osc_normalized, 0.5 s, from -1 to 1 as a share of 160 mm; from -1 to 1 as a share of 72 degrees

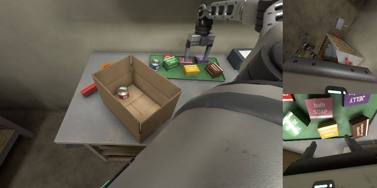R 302 -629 921, -20 15 -97, -59 -80 0, 93. L 388 352 1092, 22 -13 -97, 84 -48 26, 0. Base. Head -43 53. Camera 94 -50 1339, 44 -41 -80, -68 -73 0

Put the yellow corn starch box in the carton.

[0.007, 0.006, -0.274, 0.000, 0.000, 0.000, -0.69, 0.000, 0.000, 0.000, 0.000, 0.000, 0.000, 0.99, 0.000, 0.000, 0.000, 0.000, 0.000]
